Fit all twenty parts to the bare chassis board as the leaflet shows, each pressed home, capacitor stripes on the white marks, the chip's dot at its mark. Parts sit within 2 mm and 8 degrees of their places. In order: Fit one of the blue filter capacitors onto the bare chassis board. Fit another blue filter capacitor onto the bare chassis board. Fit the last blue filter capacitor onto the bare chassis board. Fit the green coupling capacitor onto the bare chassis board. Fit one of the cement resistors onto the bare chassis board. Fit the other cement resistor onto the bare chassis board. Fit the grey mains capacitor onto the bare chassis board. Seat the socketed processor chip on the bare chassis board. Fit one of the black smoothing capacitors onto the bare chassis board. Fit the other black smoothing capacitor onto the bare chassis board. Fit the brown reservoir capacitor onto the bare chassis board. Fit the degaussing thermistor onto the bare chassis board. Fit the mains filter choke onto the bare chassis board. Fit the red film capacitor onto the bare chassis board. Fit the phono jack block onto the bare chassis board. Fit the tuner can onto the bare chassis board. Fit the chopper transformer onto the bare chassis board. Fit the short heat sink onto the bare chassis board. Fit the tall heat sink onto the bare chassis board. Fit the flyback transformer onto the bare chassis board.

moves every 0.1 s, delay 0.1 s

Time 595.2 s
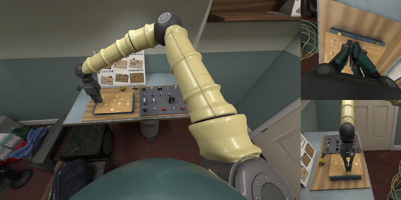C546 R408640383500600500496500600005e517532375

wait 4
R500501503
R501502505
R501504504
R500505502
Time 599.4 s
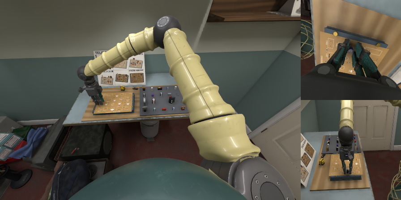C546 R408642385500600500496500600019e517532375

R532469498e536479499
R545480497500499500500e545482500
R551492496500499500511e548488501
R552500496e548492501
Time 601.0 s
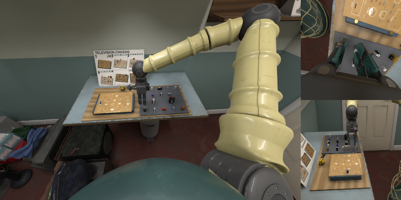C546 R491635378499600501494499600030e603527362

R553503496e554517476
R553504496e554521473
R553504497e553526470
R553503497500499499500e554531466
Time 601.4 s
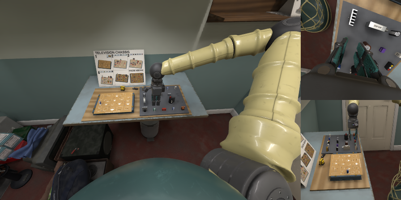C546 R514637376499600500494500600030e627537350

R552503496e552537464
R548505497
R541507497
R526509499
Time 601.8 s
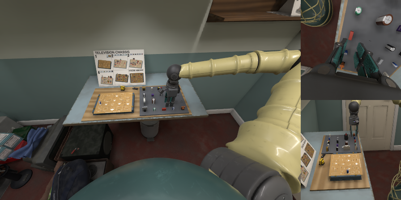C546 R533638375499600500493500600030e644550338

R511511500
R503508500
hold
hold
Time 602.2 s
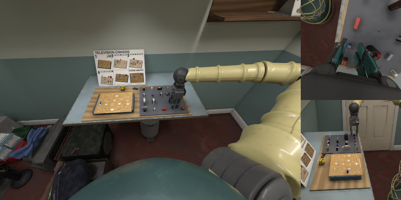C546 R540643374500600500493500600030e650558332

hold
hold
hold
hold
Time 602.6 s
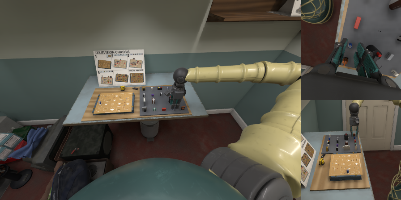C546 R540643374500600500493500600030e650557332

hold
hold
R500509499500500500496
R500517498
R500518499
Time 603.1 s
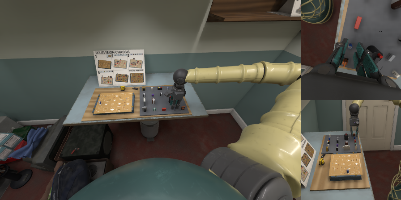C546 R541645374500600500493500600026e650557333

R499513499
R499506499
hold
R500500500
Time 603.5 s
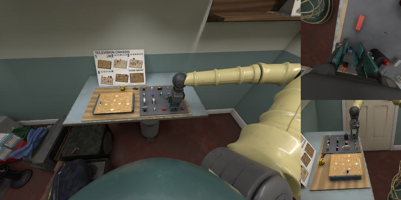C546 R540650374500600500493500600026e649557334

R500500500500500500474
hold
hold
hold
hold
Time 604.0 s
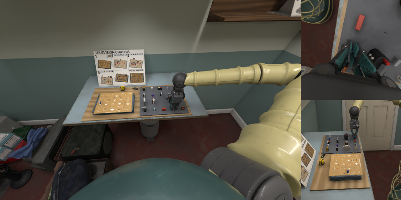C546 R541650374500600500492500600006e649558334

hold
R500499500
R500498500
R499496500
R499493500
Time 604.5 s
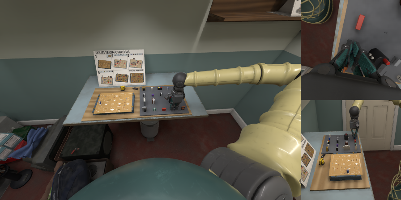C546 R541650374500600500493500600005e649558334

R499493500
hold
R500499499
hold
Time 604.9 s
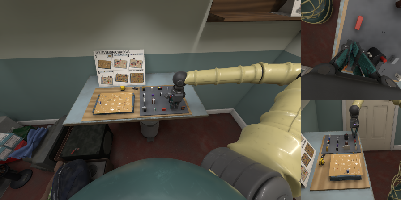C546 R540647374500600500493500600005e649557333

hold
R498488500
R493477500
R479471501e484476513
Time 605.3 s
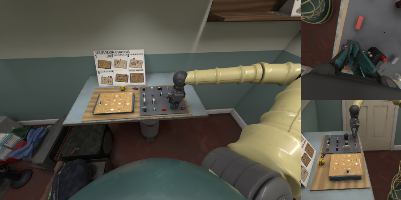C546 R540646374500600500493500600005e649557333

R464473502e467461526
R453483504e455455534
R448493504e449459536
R447498503e445466535
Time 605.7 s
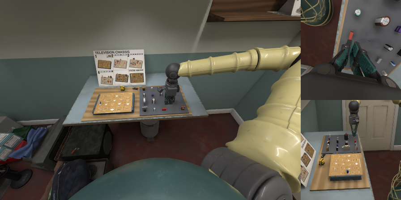C546 R524635375501600500493500600005e631538347

R447501504e445474533
R447501504
R447501504
R447501503e446487524
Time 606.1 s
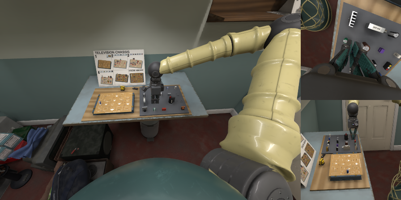C546 R504635377501600500492500600005e612529357

R447501504e447492522
R447501504e447494519
R447501504e447496517
R447501504e447498515
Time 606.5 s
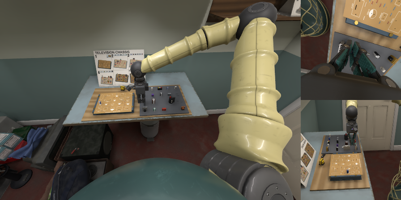C546 R479636379501600500492500600005e582523369

R447502504e448498512
R447502504e449501510
R447501505500500501500e450503509
R447501505e450504507
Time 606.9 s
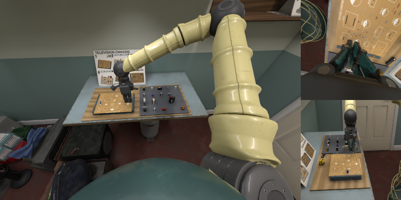C546 R459636381501600500492500600005e565523373

R447501505e451505505
R447501504e452507503
R448501505e453508502
R453504504e457510501
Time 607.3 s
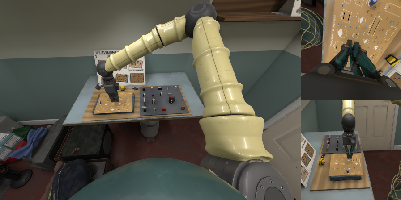C546 R436637383500600500492500600005e543525376

R460507504
R476511503
R491512502
R499508501
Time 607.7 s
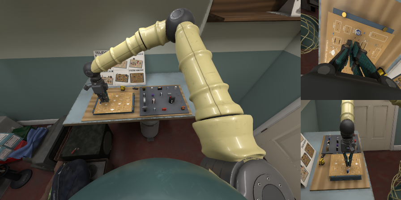C546 R419641384500600500492500600005e527530376

hold
hold
hold
hold
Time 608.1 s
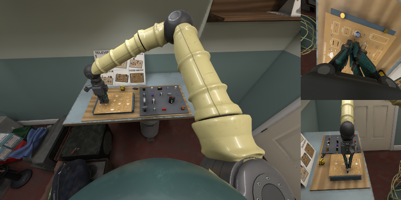C546 R419642384500600500492500600005e526530376

hold
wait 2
R500502500500501500500
R500505500
R500506499
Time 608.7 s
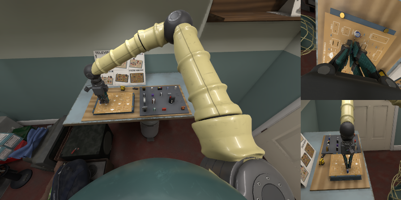C546 R419643384500600500493500600005e526530376

R500506499
R500505500
R500505500
hold
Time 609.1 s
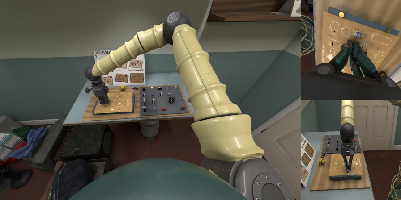C546 R419645384500600500493500600005e525531376

hold
R500506500e500507503
R500508500
R500511500
R500512500
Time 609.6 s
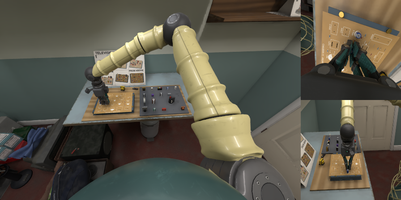C546 R418645384500600501493499600005e525533377

R500513500
R500512500
R500508500
R500503500
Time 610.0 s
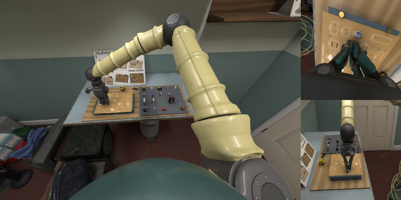C546 R418645385500600501493499600005e525533377

R500500500
R500498500
R500497500
hold
R500498500
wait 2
R500498500500500500513
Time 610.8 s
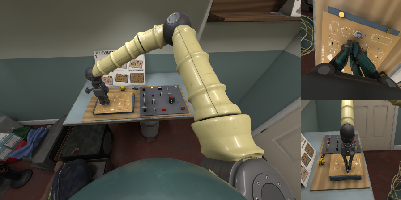C546 R419645384500600500493500600005e526532377

hold
hold
hold
hold
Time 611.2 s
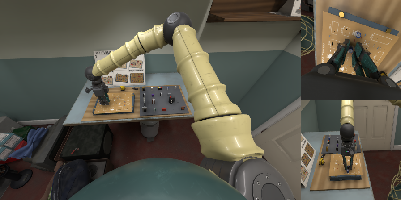C546 R419645384500600500493500600019e526532377

hold
hold
R500488500
R503476501e509490497
R517469506e524487498
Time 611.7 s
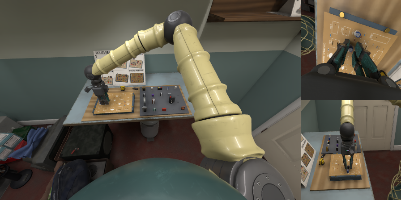C546 R419642384500600500493500600019e526531376

R534471513e538487499
R545482518e546491500
R549494520499500500511e547498501
R550502520e546502501
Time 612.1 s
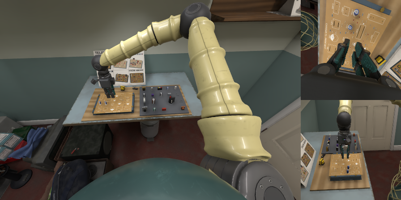C546 R434632390499600500493500600020e541525376

R550503521500500499500e545503500
R550504521e545504498
R550503520e545506497
R550503520e545506495
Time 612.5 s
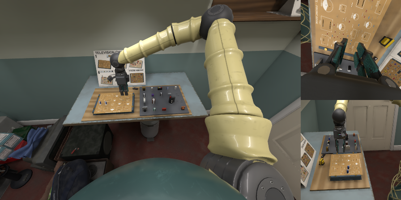C546 R459633400500600500493500600030e566527375

R550503521e543507494
R549504520e542506492
R549504520e541507491
R550503520e541509490
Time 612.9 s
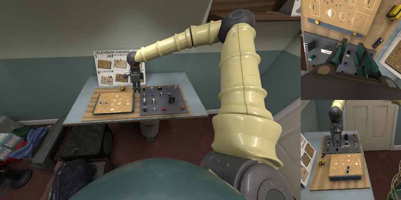C546 R478635408500600500493500600030e581530372

R550503521e540510489
R549503520e538510488
R549503520e537511487
R550503521500499500500e536511486
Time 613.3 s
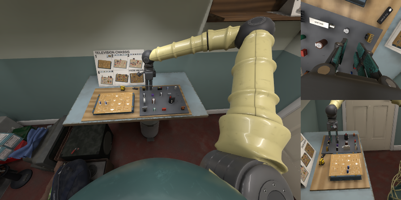C546 R499636416500600500493500600030e598534367

R550503521e533511486
R549503520e531512486
R548503519e529513486
R545505518e525511487
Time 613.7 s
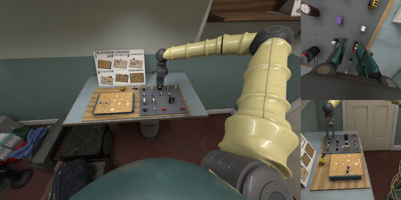C546 R524638426499600499492501600030e617541359

R539506516e520511490
R524509511501500499500
R511511504
R502507501
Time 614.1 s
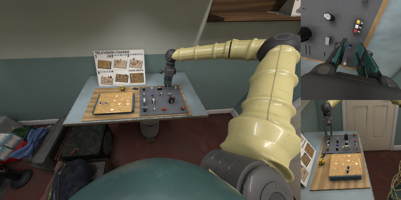C546 R535642431499600500492500600030e622545357

R500502500
hold
hold
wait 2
R499499499
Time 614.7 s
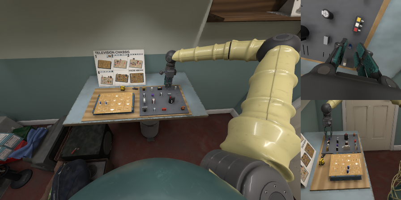C546 R536643431500600500492500600030e622545357

R498499499
hold
hold
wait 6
R503508499500500500496
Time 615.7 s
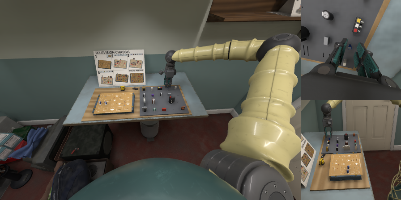C546 R536643431500600500492500600030e622545357

R505517499
R504518500
R501513500
R499506499
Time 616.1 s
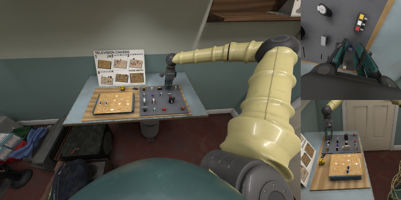C546 R537649431500600500492500600026e622547357

hold
hold
R500500500500500500474
hold
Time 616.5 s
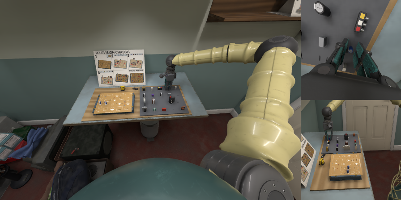C546 R537650431500600500492500600026e622547358

hold
hold
hold
R499498500
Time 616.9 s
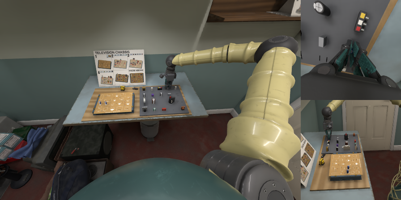C546 R537650431500600500492500600006e622547358

R499496500
R499493500
R500492500e503501498
R500494500
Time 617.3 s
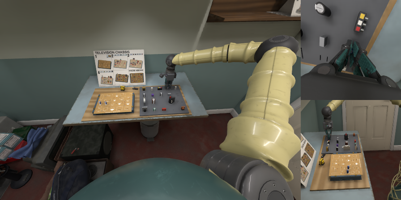C546 R537649431500600500492500600005e622546358

hold
hold
hold
R495490497
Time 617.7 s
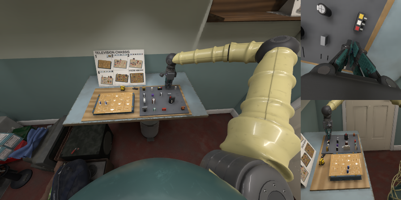C546 R537647431500600500492500600005e623547357

R488481495
R472480490
R459487485e478487511
R452492483e473489514
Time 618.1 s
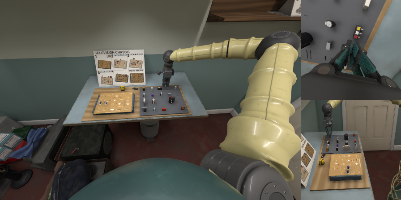C546 R529641428500600500492500600005e620543358

R451495482500499500500e470490515
R450496482e468489515
R450497482e466489515
R450497482e465490514
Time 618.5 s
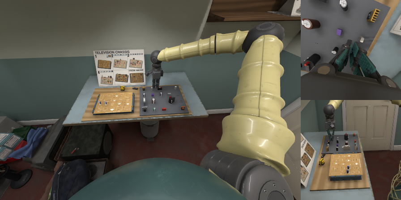C546 R508639421501600500491500600005e607538364

R451497482e464491513
R451497482e463491512
R450496482499499501500e461490511
R451496482e460491510
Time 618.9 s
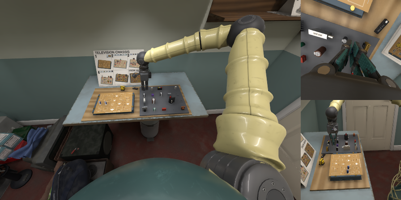C546 R484637412500600500491500600005e586532372

R451496482500499500500e459495510
R451496483e458496509
R451497483e458495507
R451497482e458495505
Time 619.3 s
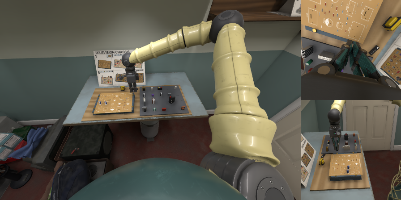C546 R465636406501600500490500599005e573530375

R451497482e457497504
R450497483e457498503
R452498483500499501500e457499502
R458505485e461503502
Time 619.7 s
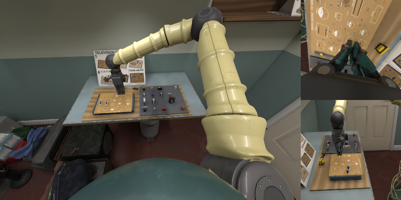C546 R444635399501600500490500599005e553529377

R466513487e467507502
R480516493e479510503
R493514498
R500508500
